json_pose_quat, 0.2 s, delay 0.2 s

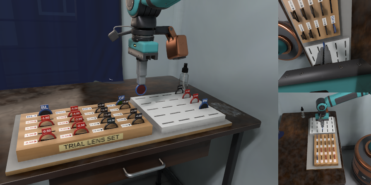R 646 49 140, -1 -1 -100, 100 1 -1, 2. Camera 68 317 338, 85 -39 -35, -40 -92 4
{"arm": {"position": [0.646, 0.049, 0.140], "rotation": [0.001, 0.703, 0.711, -0.005], "gripper": 0.002}}

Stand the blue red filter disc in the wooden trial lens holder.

{"arm": {"position": [0.688, 0.148, 0.137], "rotation": [-0.002, 0.703, 0.712, -0.001], "gripper": 0.000}}
